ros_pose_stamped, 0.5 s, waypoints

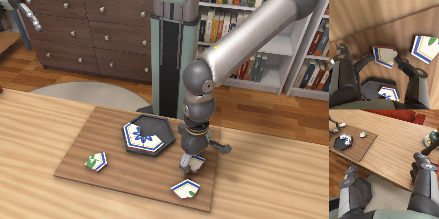R 460 -330 270, 61 46 -64, 60 -80 0, 126, tips 0 -75 145, 23 74 147, 0 74 147, -23 74 147. L 563 326 34, -5 1 -100, 97 -23 -5, 44, tips 0 34 145, 23 -89 140, 0 -28 146, -23 -89 140. Base. Camera 1019 418 693, -66 -27 -70, -37 93 0
right_pose: {position: {x: 0.4602, y: -0.3299, z: 0.2701}, orientation: {x: -0.859, y: -0.287, z: -0.401, w: 0.134}}
right_gripper: {position: 0.1261}
right_thumb: {thumb_x: 0.0000, thumb_y: -0.0753, thumb_z: 0.1451}
right_index: {index_x: 0.0230, index_y: 0.0737, index_z: 0.1467}
right_middle: {middle_x: 0.0000, middle_y: 0.0737, middle_z: 0.1467}
right_ring: {ring_x: -0.0230, ring_y: 0.0737, ring_z: 0.1467}
left_pose: {position: {x: 0.5628, y: 0.3261, z: 0.0341}, orientation: {x: -0.785, y: -0.619, z: 0.016, w: 0.017}}
left_gripper: {position: 0.0443}
left_thumb: {thumb_x: 0.0000, thumb_y: 0.0338, thumb_z: 0.1447}
left_index: {index_x: 0.0230, index_y: -0.0886, index_z: 0.1402}
left_middle: {middle_x: 0.0000, middle_y: -0.0282, middle_z: 0.1463}
left_ring: {ring_x: -0.0230, ring_y: -0.0886, ring_z: 0.1402}
base: {forward: 0.0000, left: 0.0000, turn_left: 0.000}

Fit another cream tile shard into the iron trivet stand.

right_pose: {position: {x: 0.4604, y: -0.3294, z: 0.2711}, orientation: {x: -0.857, y: -0.292, z: -0.400, w: 0.139}}
left_pose: {position: {x: 0.5579, y: 0.3167, z: 0.0682}, orientation: {x: -0.834, y: -0.551, z: 0.013, w: 0.021}}
left_gripper: {position: 0.0295}
left_thumb: {thumb_x: 0.0000, thumb_y: 0.0199, thumb_z: 0.1418}
left_index: {index_x: 0.0230, index_y: -0.0893, index_z: 0.1399}
left_middle: {middle_x: 0.0000, middle_y: -0.0086, middle_z: 0.1406}
left_ring: {ring_x: -0.0230, ring_y: -0.0893, ring_z: 0.1399}
base: {forward: -0.0006, left: 0.0001, turn_left: 0.000}
